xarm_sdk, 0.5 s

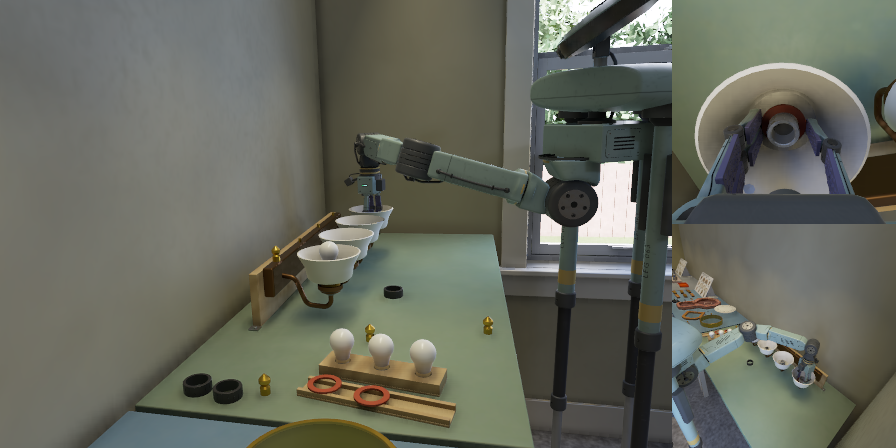R 542 -523 111, 0 0 -100, 64 76 0, 56. Base. Camera 1040 1029 454, -23 -95 -21, -97 25 -5
arm.set_servo_cartesian([541.8, -522.5, 111.1, -179.9, 0.1, 139.9])
arm.set_gripper_position(394)
base.move(0.0, 0.0, 0.0)

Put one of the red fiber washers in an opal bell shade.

arm.set_servo_cartesian([541.8, -522.5, 113.3, -179.9, 0.0, 139.8])
arm.set_gripper_position(501)
